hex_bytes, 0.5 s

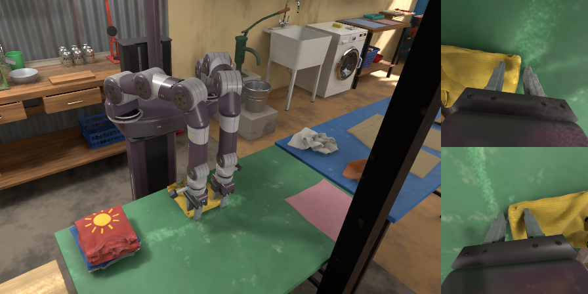R -52 890 893, -6 99 8, -59 -10 80, 40. L 50 891 967, -6 100 7, 58 9 -81, 40. Base. Camera 1709, 3 55 84, 100 -6 0

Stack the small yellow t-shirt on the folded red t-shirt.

7FC8048037F7801801FFF8017FC80480A801800FFF800800800
